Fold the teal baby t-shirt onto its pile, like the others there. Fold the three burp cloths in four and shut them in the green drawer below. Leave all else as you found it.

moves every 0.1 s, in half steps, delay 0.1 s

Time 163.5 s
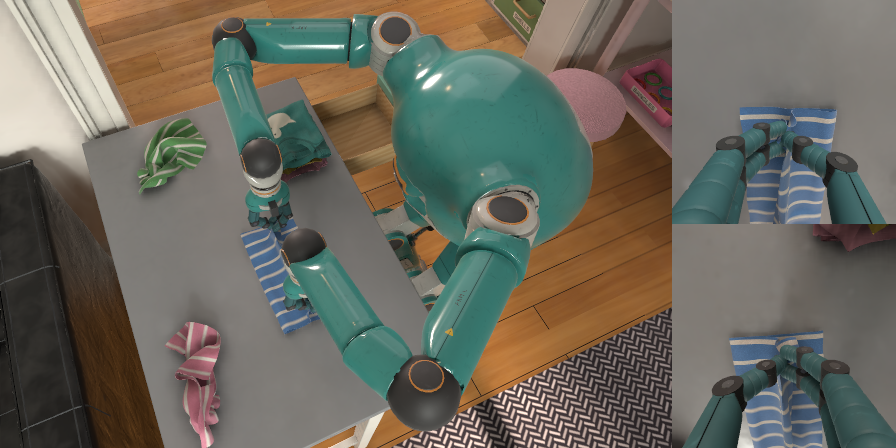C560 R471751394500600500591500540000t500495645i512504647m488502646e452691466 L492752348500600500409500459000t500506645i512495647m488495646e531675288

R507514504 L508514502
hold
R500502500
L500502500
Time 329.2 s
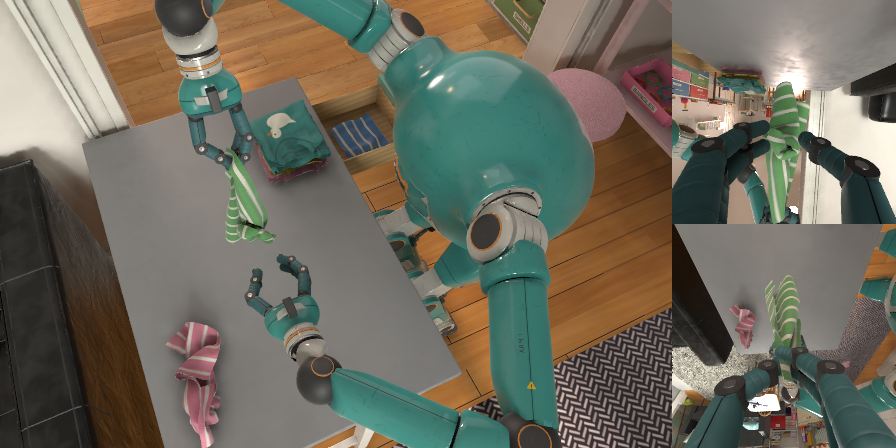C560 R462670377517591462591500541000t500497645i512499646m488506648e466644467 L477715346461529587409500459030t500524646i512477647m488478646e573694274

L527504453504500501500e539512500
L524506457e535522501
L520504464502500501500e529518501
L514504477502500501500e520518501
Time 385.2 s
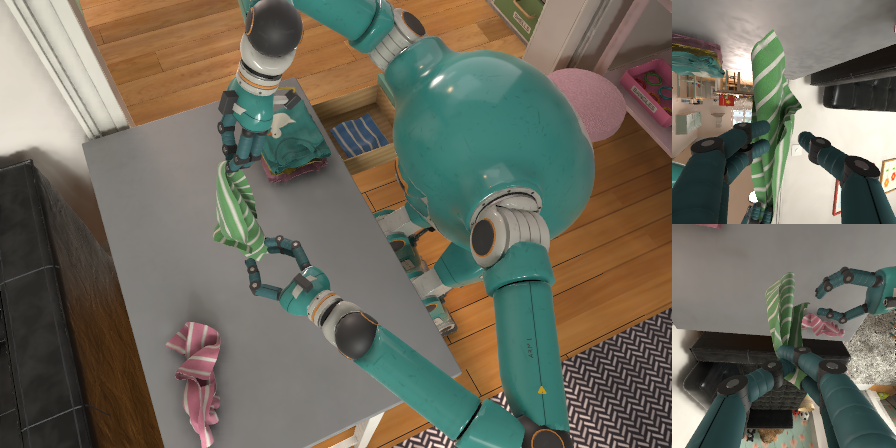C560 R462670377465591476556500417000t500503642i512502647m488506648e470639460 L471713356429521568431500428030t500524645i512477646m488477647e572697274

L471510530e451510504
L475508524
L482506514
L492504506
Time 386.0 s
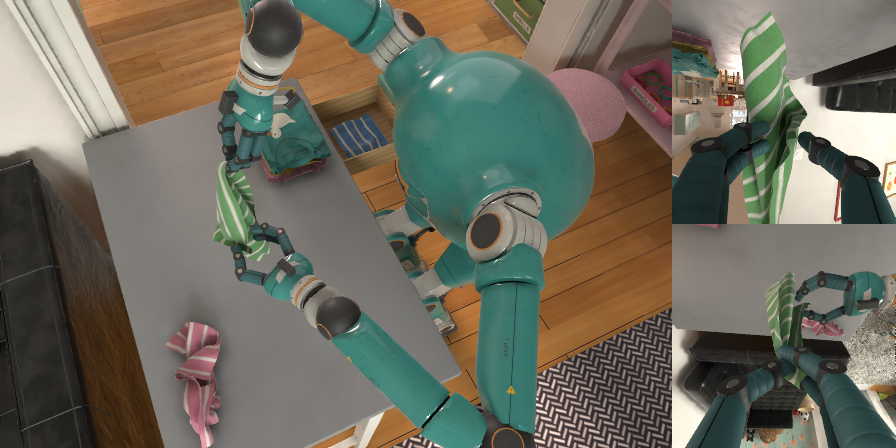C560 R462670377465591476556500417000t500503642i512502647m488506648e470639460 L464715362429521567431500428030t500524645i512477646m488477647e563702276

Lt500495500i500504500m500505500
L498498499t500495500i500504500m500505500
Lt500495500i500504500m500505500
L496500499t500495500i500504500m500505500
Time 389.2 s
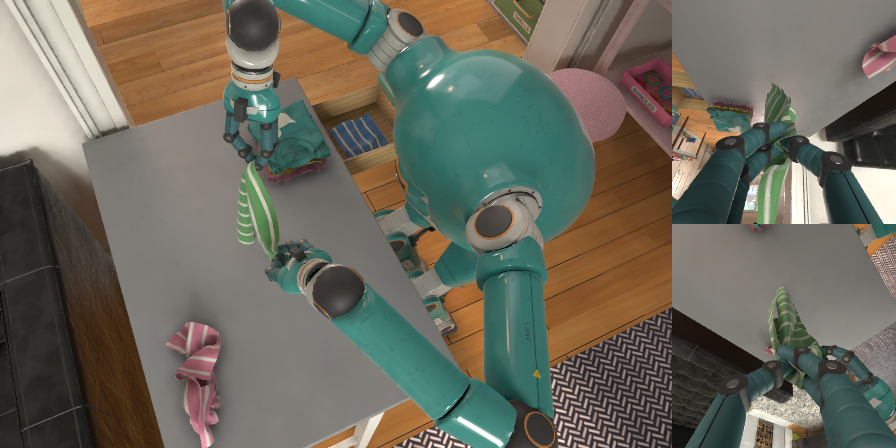C560 R469679384492596474596501472000t500503642i512501647m488506648e463650468 L482708351462576553418499443000t500503646i512495647m488496648e562682276

R514518516509470498500 L529486499473508485500
R516520517511470499500 L531486502473508485500
R518522517513470499500 L531486502475508485500
R520524520512472501500 L530486504475508485500
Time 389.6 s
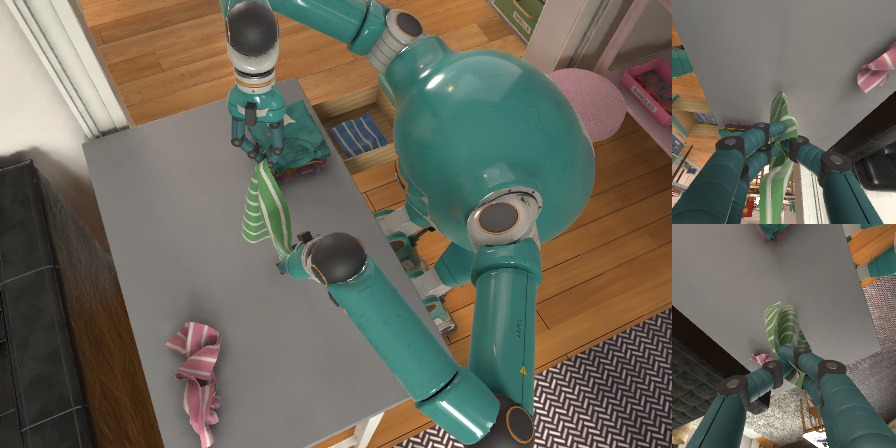C560 R472684388498598480600501494000t500503642i512501647m488506648e461652469 L489705351473588540415498447000t500503646i512495647m488496648e553679278

R522526520512472501500 L530484504473508485500
R521526522514472502500 L531484506473508485500
R522526525514470502500 L531484508473508485500
R524528525512470501500 L533484509473508485500
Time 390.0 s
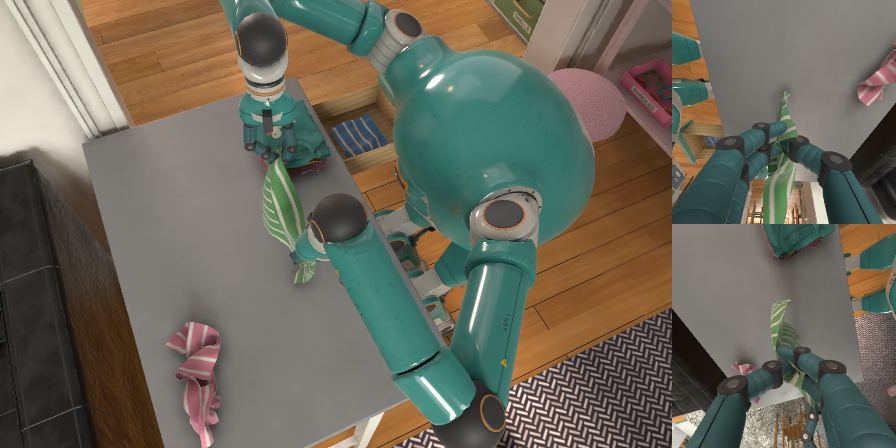C560 R477689393500599489599502515000t500503642i512501647m488506648e460654468 L496702352485596523412498453000t500503646i512495647m488496648e543675282

R526530526512470501500 L532484511473508485500
R524528525512472501500 L530484512475506485500
R523526523512476501500 L528486512479506486500e468464529
R518520517510482501500 L522490510484506490500e484462523
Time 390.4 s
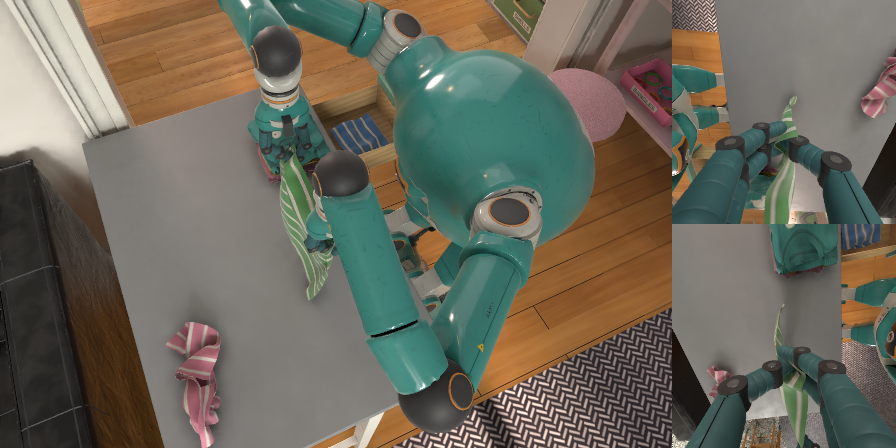C560 R482695399500600497594501535000t500503642i512501647m488506648e459657468 L503698354496600506410499457000t500503646i512495647m488496648e534669288

R513514512506486500500 L514492508487504493500e490470516
R507506506 L507494504
hold
hold
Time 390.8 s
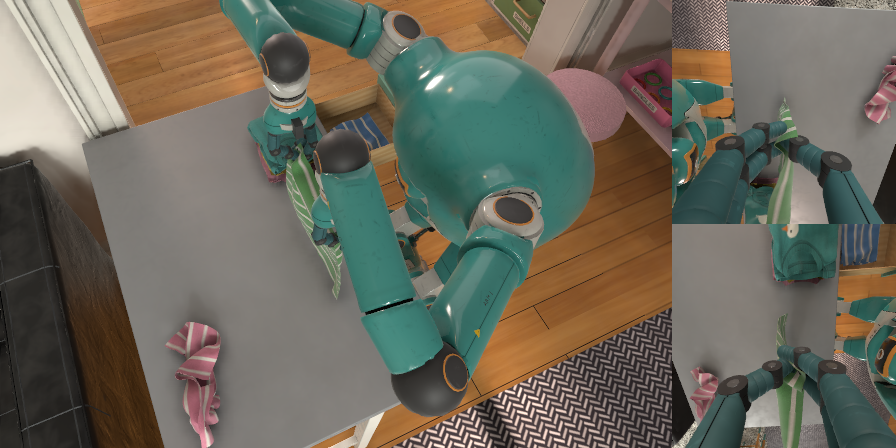C560 R484697401500600500591500541000t500503642i512501647m488506648e459658468 L505697355500600500409500459000t500503646i512495647m488496648e532665291

hold
R500500500
hold
hold
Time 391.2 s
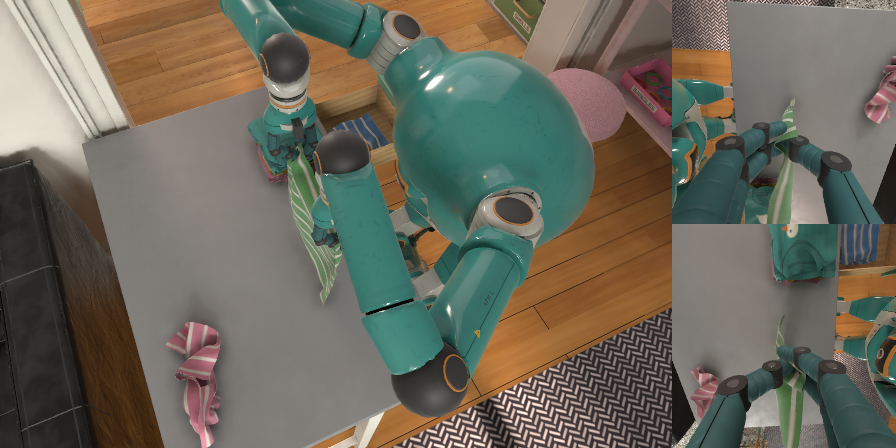C560 R484697400500600500591500541000t500503642i512501647m488506648e459658468 L505697355500600500409500459000t500503646i512495647m488496648e532665291

hold
hold
hold
hold
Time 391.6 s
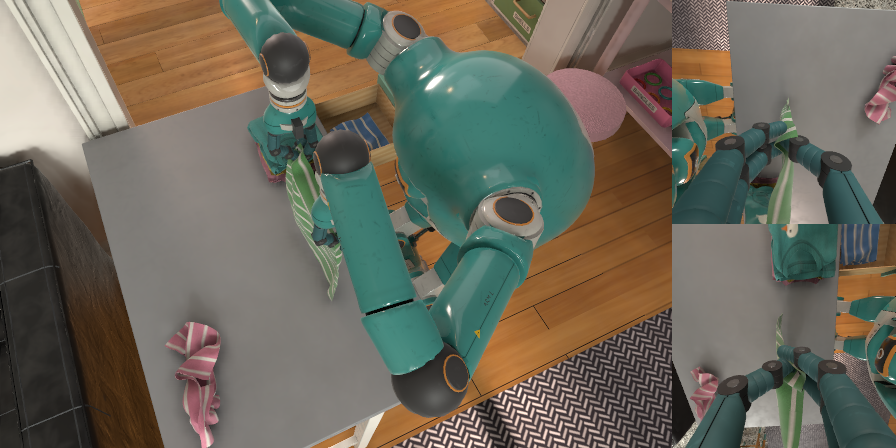C560 R484697400500600500591500541000t500503642i512501647m488506648e459658468 L505697354500600500409500459000t500503646i512495647m488496648e532665291

hold
hold
hold
hold
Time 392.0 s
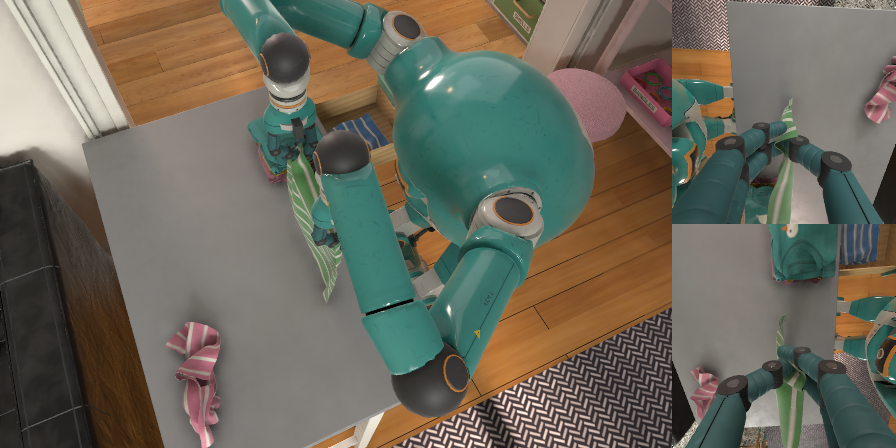C560 R484697400500600500591500541000t500503642i512501647m488506648e459658468 L505697354500600500409500459000t500503646i512495647m488496648e532665291

hold
hold
hold
hold
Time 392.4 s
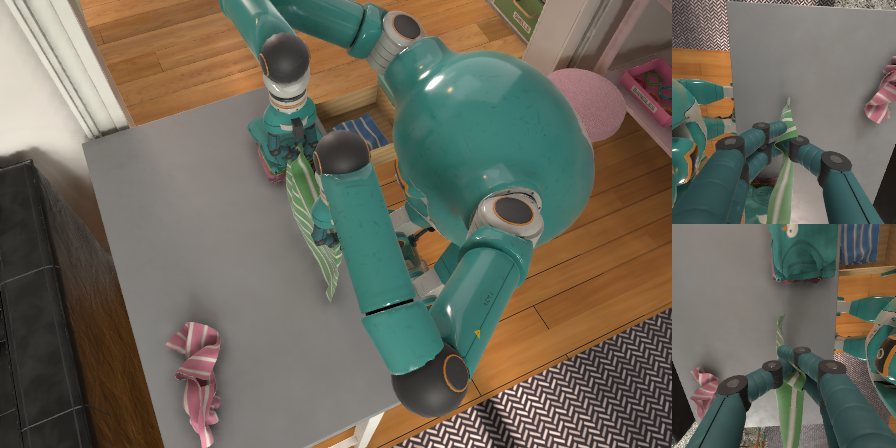C560 R484697400500600500591500541000t500503642i512501647m488506648e459658468 L505697354500600500409500459000t500503646i512495647m488496648e532665291

hold
hold
hold
hold
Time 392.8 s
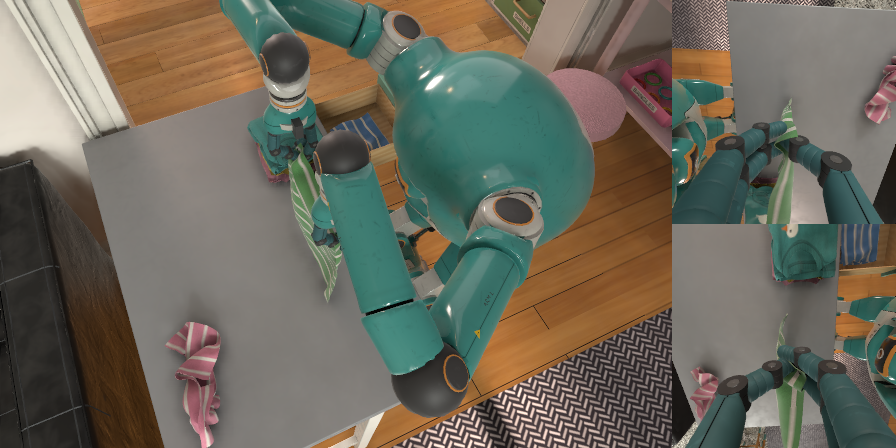C560 R484697400500600500591500541000t500503642i512501647m488506648e459658468 L505697354500600500409500459000t500503646i512495647m488496648e532665291

hold
hold
hold
hold
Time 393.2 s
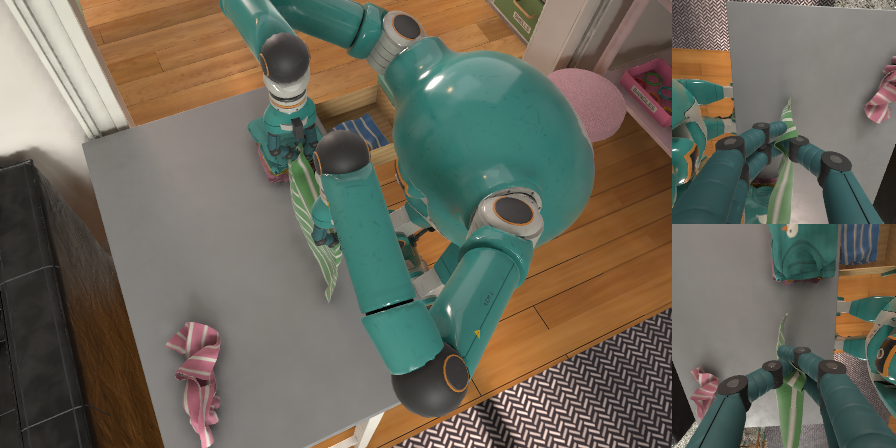C560 R484697400500600500591500541000t500503642i512501647m488506648e459658468 L505697354500600500409500459000t500503646i512495647m488496648e532665291

hold
hold
hold
hold
hold
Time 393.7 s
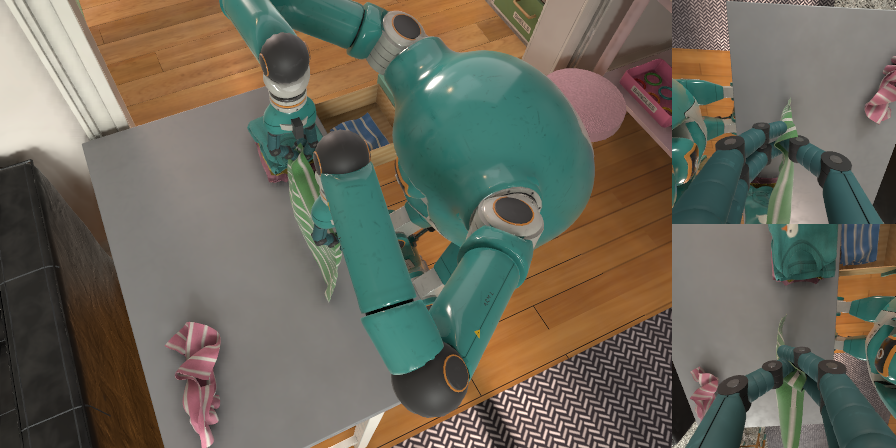C560 R484697400500600500591500541000t500503642i512501647m488506648e459658468 L505697354500600500409500459000t500503646i512495647m488496648e532665291

hold
hold
R496508499 L496508499
R490516497 L493518496e507498498
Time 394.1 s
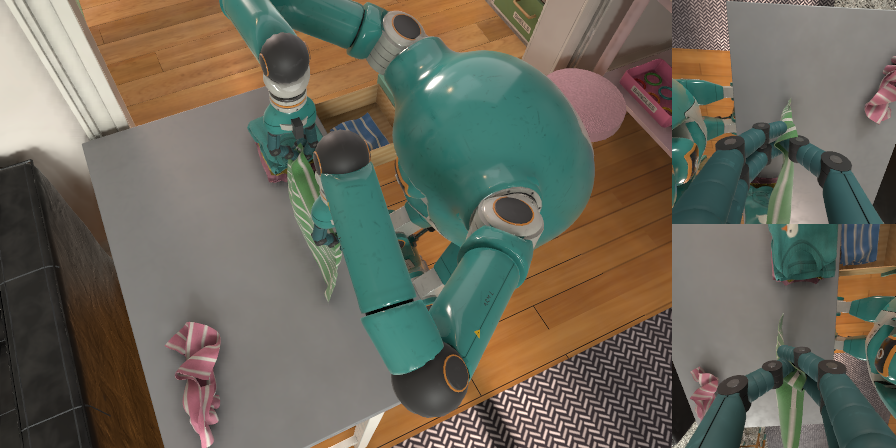C560 R484697400500600500591500541000t500503642i512501647m488506648e459658468 L505697354500600500409500459000t500503646i512495647m488496648e532665291

R483526495e497510503 L486528492e512496495
R477534492 L478532488e507504496
R472536490 L473534485e502516492
R466536487 L467536483e497520495
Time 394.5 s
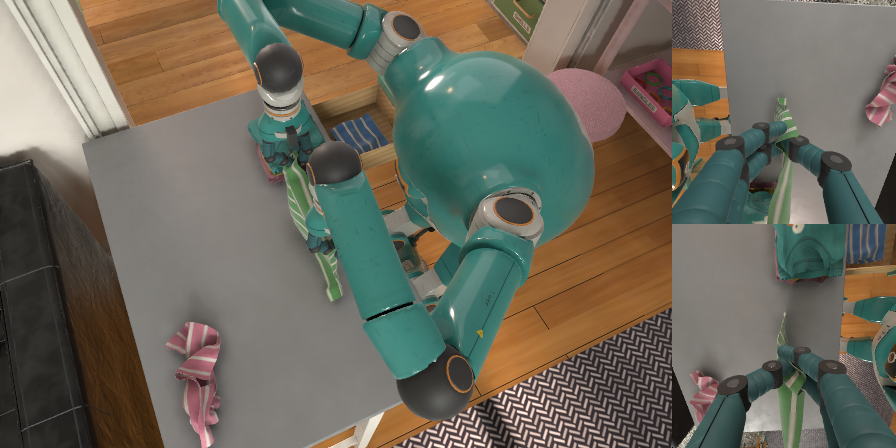C560 R480703399500600500591500541000t500503642i512501647m488506648e458661468 L501703353500600500409500459000t500503646i512495647m488496648e534667289

R465534484 L465534484
R463532484 L463532484
R461530483 L461528483
R461530482 L459530483
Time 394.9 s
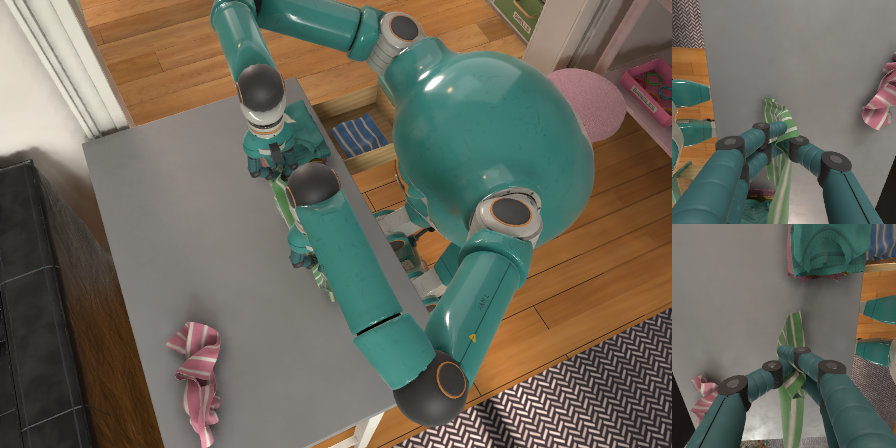C560 R472710396501600500591499541000t500503642i512501647m488506648e456666467 L494711349500600500409500459000t500503646i512495647m488496648e532671289

R461528482 L461530483
R461528483499500502500 L461530482
R461528483 L461528482
R461528482 L461526483
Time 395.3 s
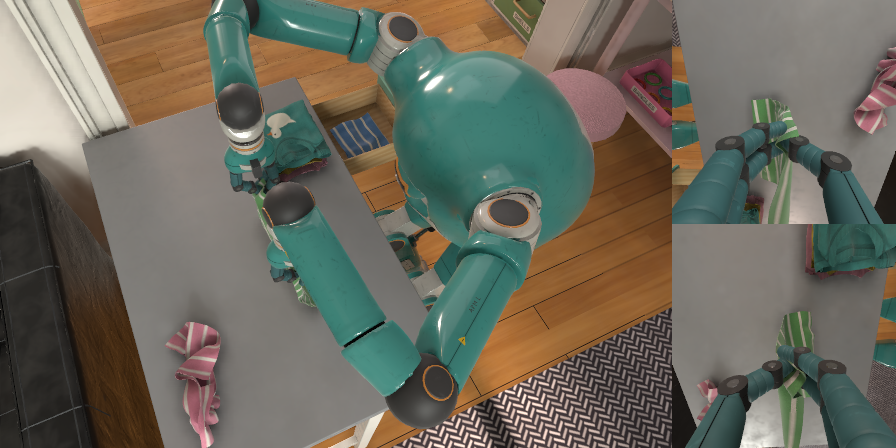C560 R464717392500600500591500541000t500503642i512501647m488506648e455670465 L485717345500600500409500459000t500503646i512495647m488496648e530675289

R460526481 L459526483
R459528483 L459528483
R461526483 L461526483e488508507
R461526482 L461526482
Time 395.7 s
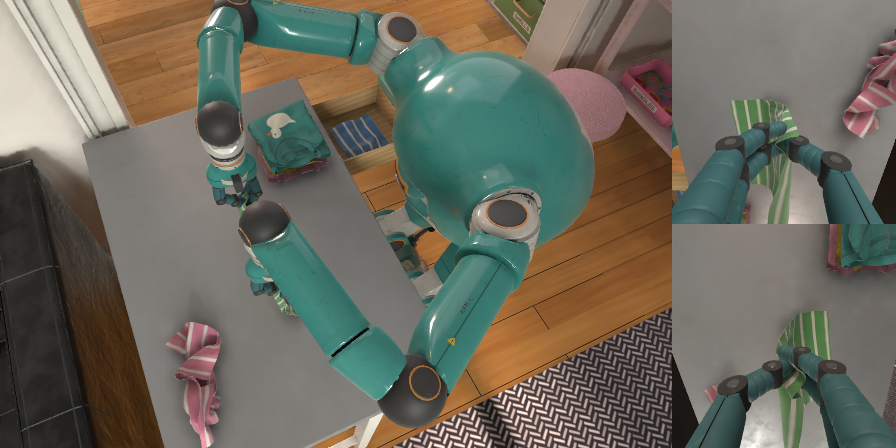C560 R455722388500600500591500541000t500503642i512501647m488506648e454674461 L476723341500600500409500459000t500503646i512495647m488496648e527679290

R460524481 L460524481
R459526483 L460526481
R461522483 L461522483
R467520485 L466520487
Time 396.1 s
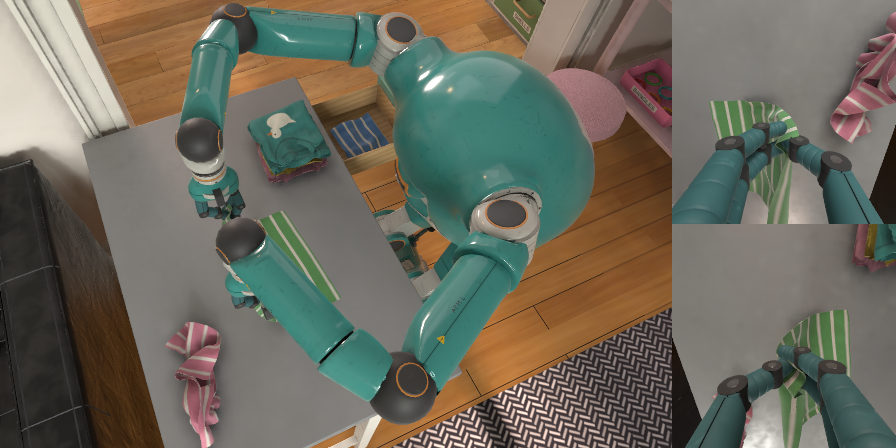C560 R447728384501600500591500541000t500503642i512501647m488506648e454677457 L468728337500600500409500459000t500503646i512495647m488496648e524681292

R476514489 L476514489
R485508494 L485508494
R493502496 L493504496
hold
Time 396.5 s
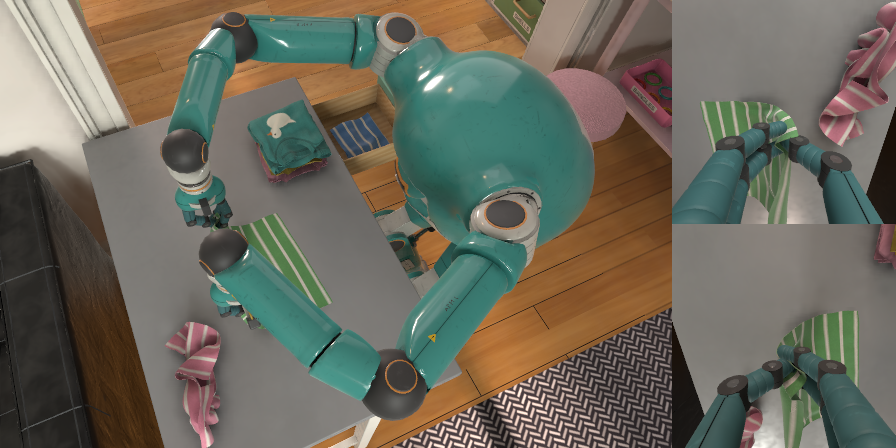C560 R442730382500600500591500541000t500503641i512501647m488506648e454679455 L463731335500600500409500459000t500503646i512495647m488496648e523683293

R500500500
hold
hold
hold
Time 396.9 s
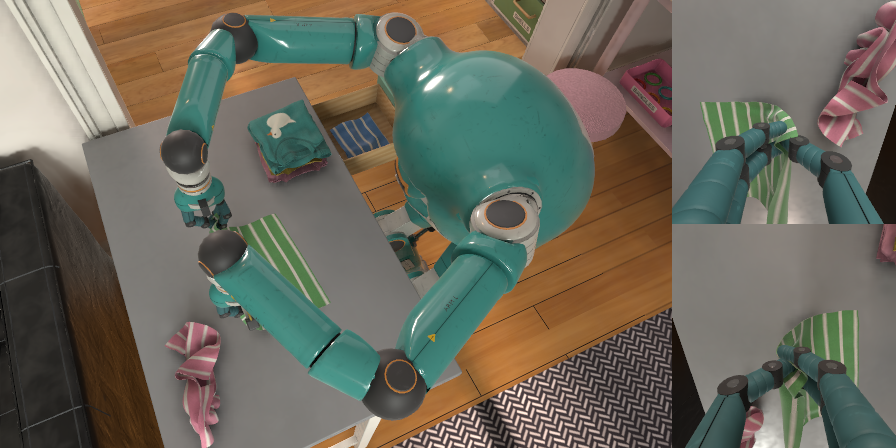C560 R442730382500600500591500541000t500503641i512501647m488506648e454679455 L463731335500600500409500459000t500503646i512495647m488496648e523683293

hold
hold
hold
hold
hold
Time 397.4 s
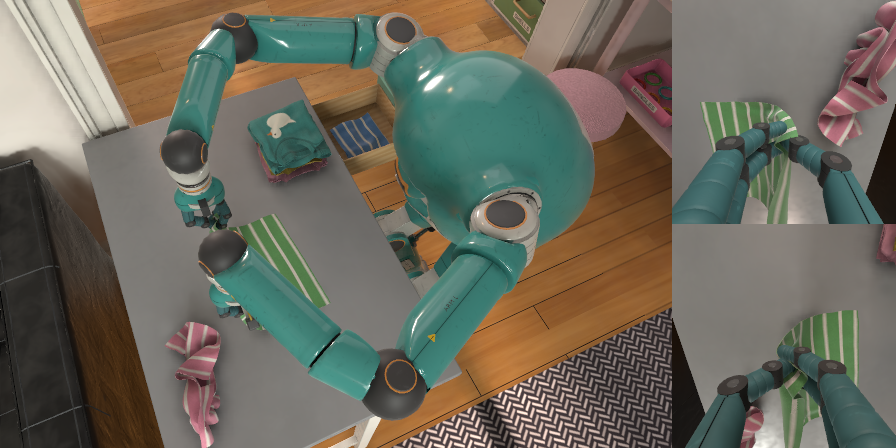C560 R442730382500600500591500541000t500503641i512501647m488507648e454679455 L463731335500600500409500459000t500503646i512495647m488496648e523683293

hold
hold
hold
hold
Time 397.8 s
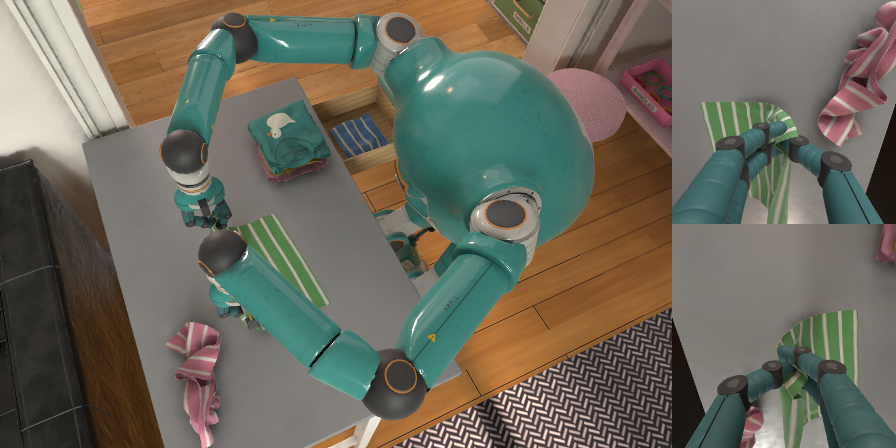C560 R442730382500600500591500541000t500503641i512501647m488507648e454679455 L463731335500600500409500459000t500503646i512495647m488496648e523683293

hold
hold
hold
hold
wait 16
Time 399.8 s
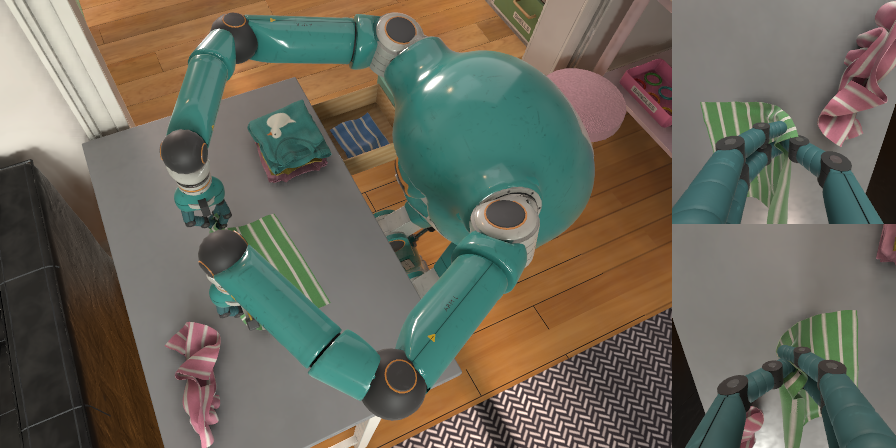C560 R442730382500600500591500541000t500503641i512501647m488507648e454679455 L463731335500600500409500459000t500503646i512495647m488496648e523683293

hold
hold
hold
hold
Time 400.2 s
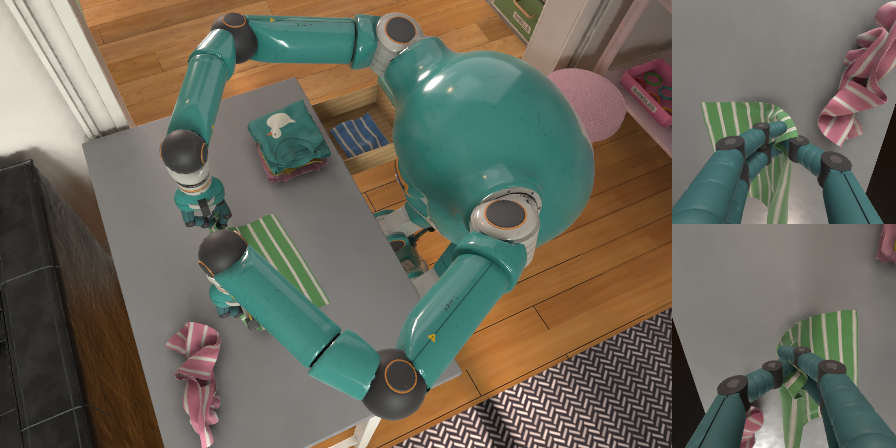C560 R442730382500600500591500541000t500503641i512501647m488507648e454679455 L463731335500600500409500459000t500503646i512495647m488496648e523683293

hold
hold
hold
hold
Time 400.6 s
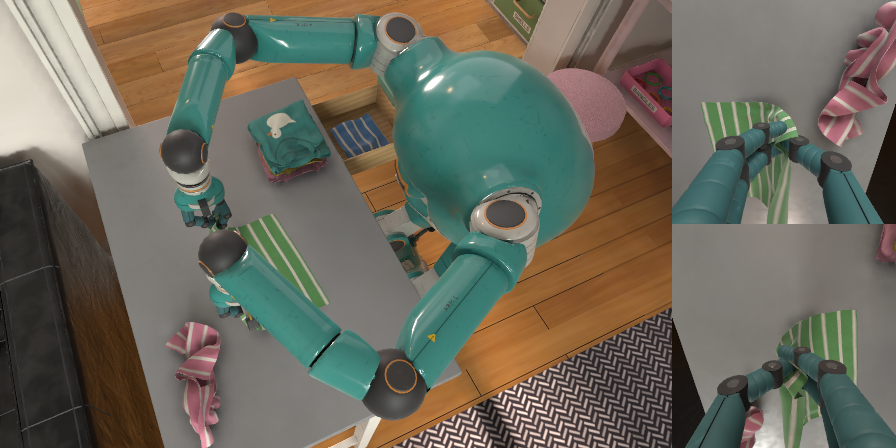C560 R442730382500600500591500541000t500503641i512501647m488507648e454679455 L463731335500600500409500459000t500503646i512495647m488496648e523683293

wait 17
R505502503499498502500 L505502503499500502500
R511506507498498506500 L511504507499500504500
R518510511496498509500 L520506511497498505500
R523512514495498511500 L525510515497498505500
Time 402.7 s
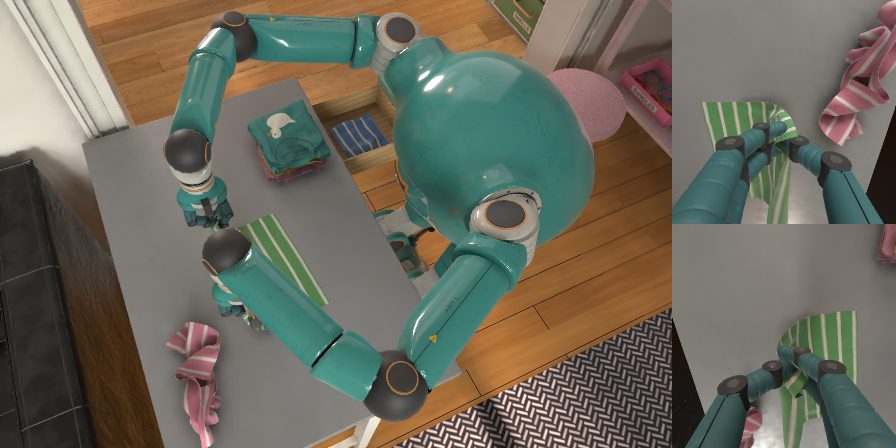C560 R443731383497600499591503541000t500503641i512501647m488507648e453679458 L465731336498600500409498459000t500503646i512495647m488496648e524683292

R526512517494496513500 L530512518497498505500
R527514515494496513500 L530512518496498507500
R527514515493498513500e501494529 L532512519496498507500e515492490
R526512517493498513500 L532514519498498508500e512496493
